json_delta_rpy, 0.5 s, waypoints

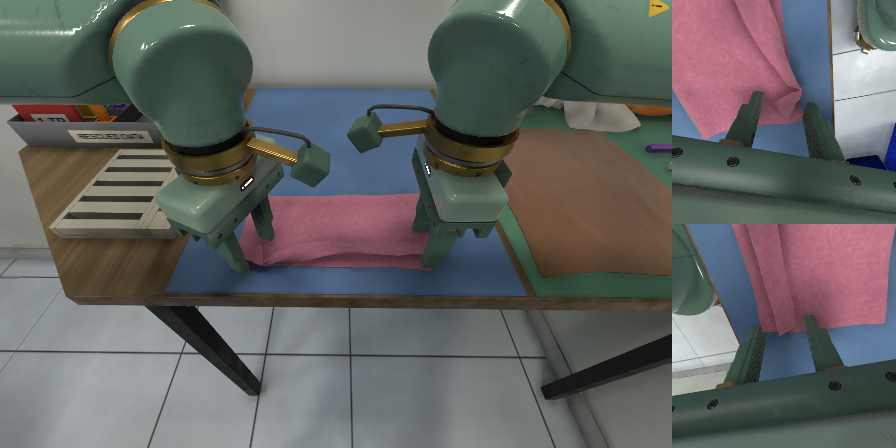R 515 -109 30, 0 0 -100, 100 0 0, 42. L 510 100 25, 0 0 -100, -90 43 -1, 43. Base. Head 0 49. Camera 308 0 294, 66 0 -75, 0 -100 0

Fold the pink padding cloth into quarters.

{"right": {"position": {"x": -2.2, "y": 0.1, "z": -4.8}, "rotation": {"roll": 0.0, "pitch": 0.0, "yaw": -0.3}}, "left": {"position": {"x": -2.6, "y": -0.1, "z": -2.0}, "rotation": {"roll": 0.0, "pitch": 0.1, "yaw": 0.0}}, "base": {"forward": -0.1, "left": -0.1, "turn_left": 0.0}, "head": {"pan": 0.0, "tilt": -0.1}}
